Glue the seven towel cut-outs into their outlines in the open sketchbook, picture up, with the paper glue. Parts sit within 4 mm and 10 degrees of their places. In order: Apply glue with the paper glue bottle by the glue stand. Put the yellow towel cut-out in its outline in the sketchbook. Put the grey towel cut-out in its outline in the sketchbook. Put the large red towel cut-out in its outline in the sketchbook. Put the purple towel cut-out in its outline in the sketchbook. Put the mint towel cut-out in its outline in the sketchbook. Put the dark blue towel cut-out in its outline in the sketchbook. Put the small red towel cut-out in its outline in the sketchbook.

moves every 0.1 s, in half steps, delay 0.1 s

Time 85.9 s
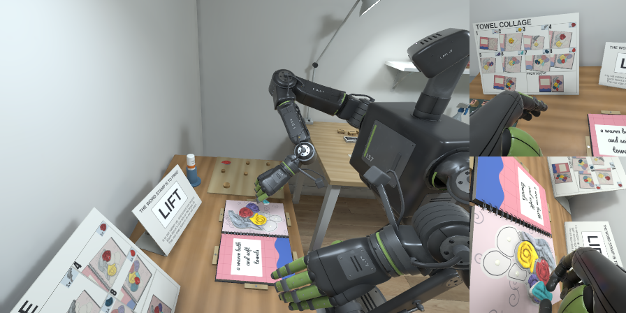C531 R530643406462590521436491424004t518533607i518559608m507545563r490543556l478541551e548560478 L536599316482588544593501537096t515512623i521394624m504394625r487393622l472396602e625598272

R500522480496472500500
R500516494498490500500e500528512
R500508500498498500500t500504498m500500499l500501499e500520510
Rt500502499i500496498m500500501r499500501l501500500
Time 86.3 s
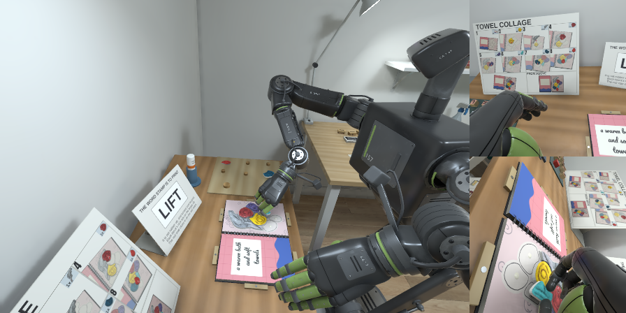C531 R530648399458590510456489411004t518533607i518559608m507545563r490543556l478541551e548565480 L536599316482588544593501537096t515512623i521394624m504394625r487393622l472396602e625599272

Rm500499502r500500502l501499501
Ri501497498m500499503r500499503l501499503
Rm500499503
Rr500499502
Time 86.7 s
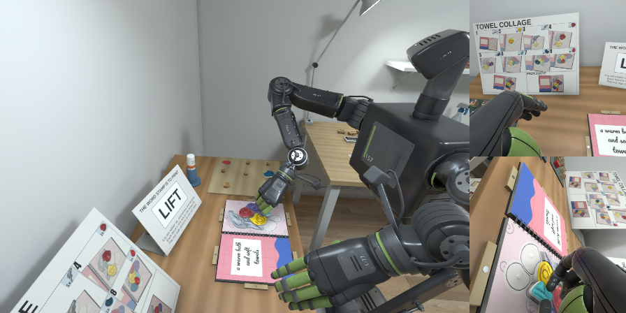C531 R530648399458590509456489411004t518532607i518558608m507544565r490542558l479541552e548566481 L536599316482588544593501537096t515512623i521394624m504394625r487393622l472396602e625599272

R500500504502498492500
R498502504504494474500e506478506
R498502502504494472500e506482506
R500500500m500500501l500499501
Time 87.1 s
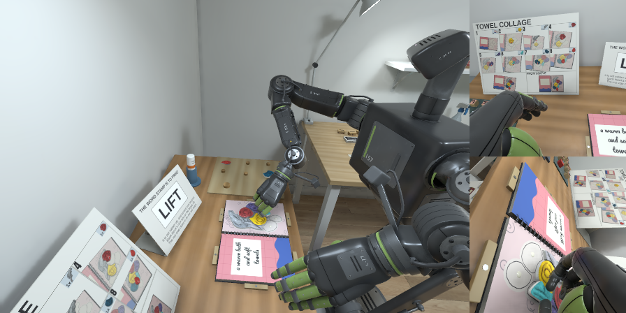C531 R530649400469594511458496409004t518532607i519558608m507544567r490541560l479541554e548563482 L536599316482588544593501537096t515512623i521394624m504394625r487393622l472396602e625599272

R502502500i500497499
hold
hold
hold
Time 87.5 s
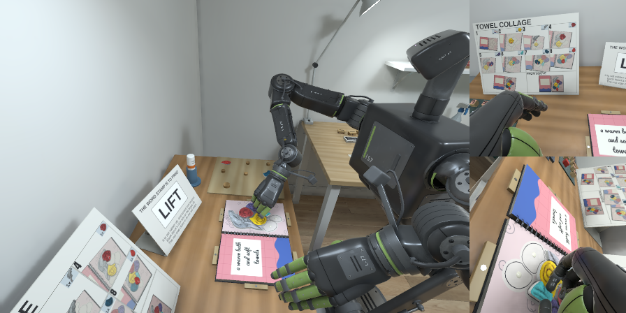C531 R530650399471595511458498409004t518532607i518558608m507544568r490541560l478540555e548563482 L536599316482588544593501537096t515512623i521394624m504394625r487393622l472396602e624599272

Rt500501499i500498499
Rt501500500i501500500
Rt500497501i500502500
Rt500495500i500505500
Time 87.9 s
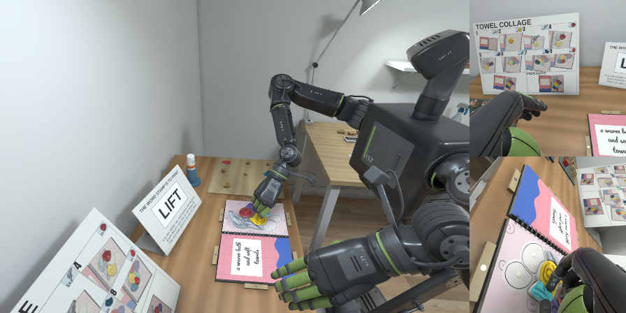C531 R530650399471595511458498409004t518532607i519559608m507544568r490541560l478540555e548563482 L536599316482588544593501537096t515512623i521394624m504394625r487393622l472396602e624599272

Rt499490500i498512500m500500502r500500502l500500501
Rt497487500i497517499m500500504r500499503l500499502
Rm500500505r500499505l501499504
Rt498493500i499508500r500499503l501499503
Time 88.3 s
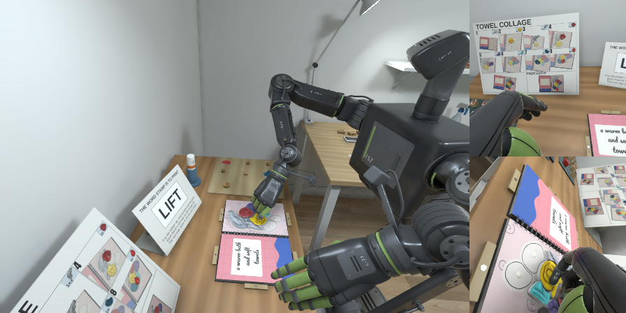C531 R530650399471595511458498409025t516519608i516575607m507544571r490540563l478539557e548563482 L536599316482588544593501537096t515512623i521394624m504394625r487393622l472396602e624599272

Rm500500503r500500502
Rr500500502l500500501
R502496502t501500500
R502494502
R502490502
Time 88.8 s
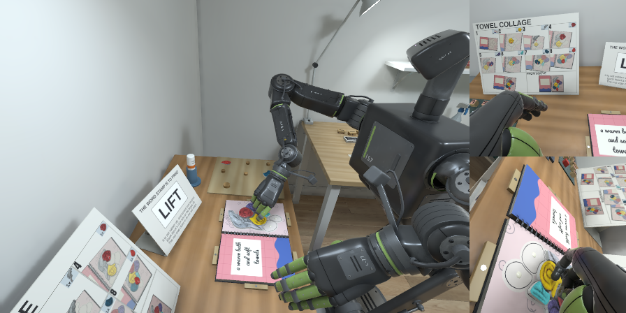C531 R530650399471595511458498409029t515516607i516577608m507544574r490540566l479539559e548563482 L536599316482588544593501537096t515512623i521394624m504394625r487393622l472396602e624599272

R500484502
R502478512500494500500
R508472526500486500500
R515470554502470502500e537484576
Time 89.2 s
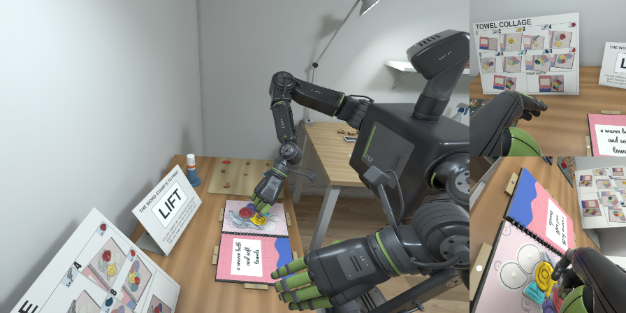C531 R530647400471595510460498408029t516516607i516577608m507544574r490540566l479539559e550560483 L536600316482588544593500537096t515512623i521394624m504394625r487393622l472396602e624599272

R523474590504448504500e563478609
R523482592502446506500e565460585
R515488560498464504500e546460545
R510496534500478502500e524470514
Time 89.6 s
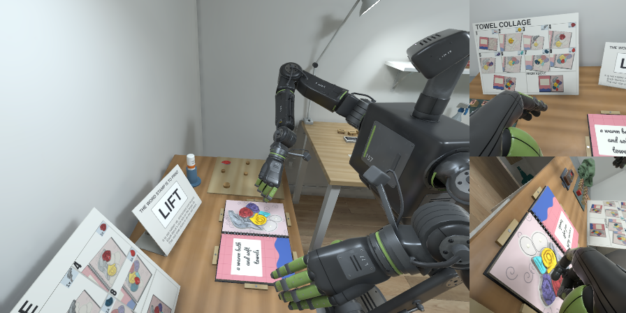C531 R534641417465594500494498400029t516516607i516577608m507544574r490540566l479539559e563553503 L536599317482588544593501537096t515512623i521394624m504394625r487393622l472396602e625599272

R506500528502484502500e518470506
R506500528502484500500e518486512
R508498530502484500500e522504526
R508496532502484502500e524514532
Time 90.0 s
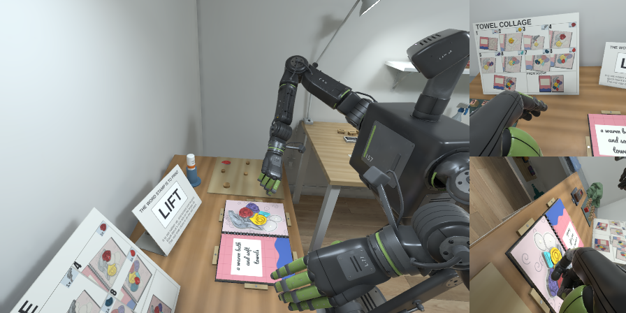C531 R535641423465594496507498400029t516516607i516577608m507544574r490540566l479539559e567550507 L536600316482588544593500537096t515512623i521394624m504394625r487393622l472396602e625599272

R510498530500484502500e524520534
R510500526500482502500
R510500534500478502500
R513502554500468504500
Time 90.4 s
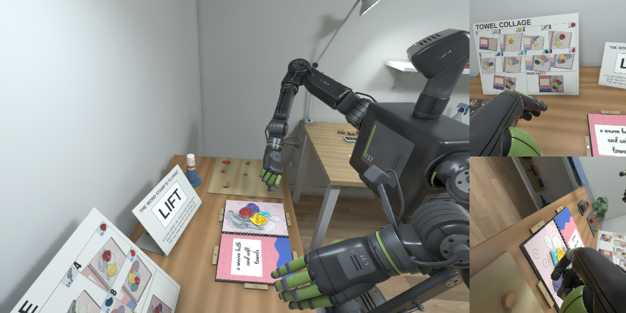C531 R536641428464593492518498402029t516516607i516577608m507544574r490540566l479539559e572555514 L536599316482588544593501537096t515512623i521394624m504394625r487393622l472396602e625599272

R519502570500458504500e565586561
R521502576498454504500e565570549
R519508580498452504500
R517512580498450506500
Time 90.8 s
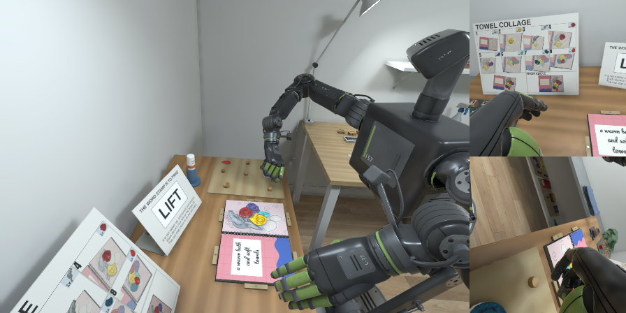C531 R539641441465592481544498410029t516516607i516577608m507544574r490540566l479539559e585572527 L536599316482588544593501537096t515512623i521394624m504394625r487393622l472396602e624599272

R513512560500462504500
R510514534500478502500
R504510516502490500500
R502502506502496500500
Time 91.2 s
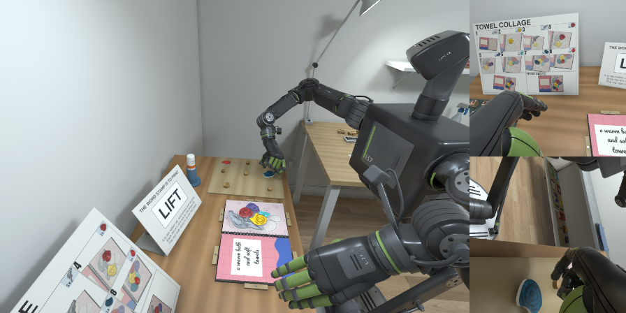C531 R543644454469590469568498427029t516516607i516577608m507544574r490540566l479539559e592576530 L536599316482588544593501537096t515512623i521394624m504394625r487393622l472396602e624599272

R500498500
hold
hold
hold
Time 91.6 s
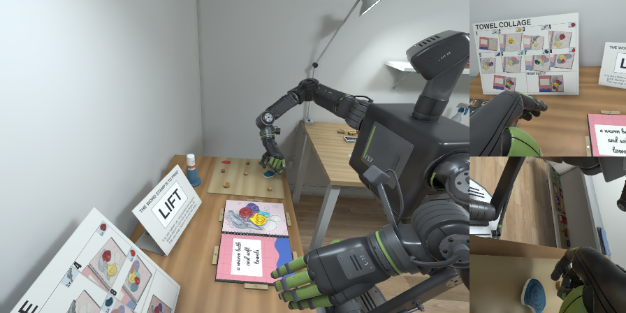C531 R542644455470590470569499427029t516516607i516577608m507544574r490540566l479539559e591576530 L536599316482588544593501537096t515512623i521394624m504394625r487393622l472396602e624599272

R502512500
R502526498502500500500
R502526498
R502518500
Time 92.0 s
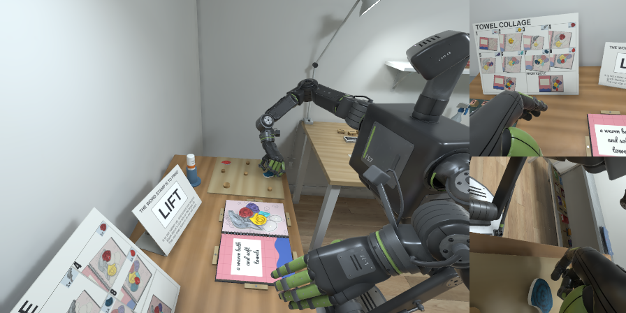C531 R542649454470591471568499427029t516516607i516577608m507544574r490540566l479539559e590577529 L536599316482588544593501537096t515512623i521394624m504394625r487393622l472396602e624599272

R502508500
hold
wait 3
Rt501506499i501495500
hold
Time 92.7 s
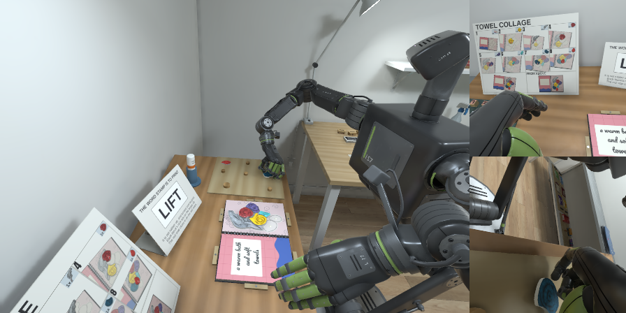C531 R542650454470591471568499427029t516516607i516577608m507544574r490540566l479539559e589577529 L536599316482588544593501537096t515512623i521394624m504394625r487393622l472396602e624599272

Ri500495500
Ri500495500
Rt500501500i501495500
Rt500499500i501495500
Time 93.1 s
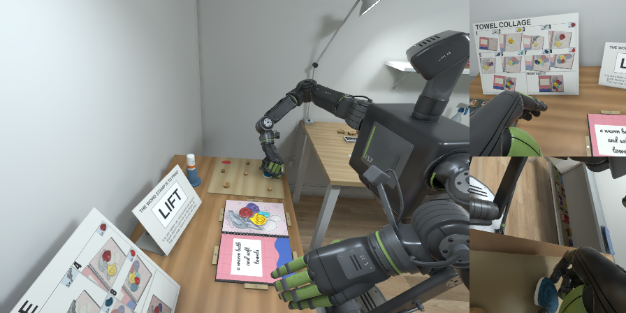C531 R542650454470591471568499427020t517522607i517571608m507544574r490540566l479539559e589577529 L536599316482588544593501537096t515512623i521394624m504394625r487393622l472396602e624599272

Rt499498500i500499499
Rt500502499i500498498m500500497r500500498l500501498
Rr500500497l501500497
Rt500505499i500496499m500500497l501501497
